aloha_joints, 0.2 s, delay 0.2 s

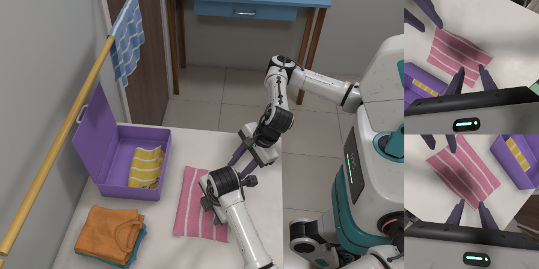R joints 93 26 -77 116 76 -100 48, 451 -63 91, 38 1 -92, 58 -78 23, 44. L joints 82 31 -62 93 -94 100 95, 508 101 91, 10 -23 -97, -57 79 -25, 44. Torso joints 206. Base. Camera 465 662 1054, 9 -66 -74, -99 -13 0
[1.429, 0.544, -1.079, 1.622, -1.642, 1.737, 1.654, 0.34, 1.616, 0.454, -1.346, 2.018, 1.318, -1.750, 0.831, 0.34, 0.206, 0.000, 0.000, 0.000]

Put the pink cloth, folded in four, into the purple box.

[1.519, 0.417, -1.185, 1.378, -1.588, 1.792, 1.348, 0.34, 1.654, 0.375, -1.388, 1.890, 1.401, -1.740, 1.059, 0.34, 0.207, 0.000, 0.000, 0.000]
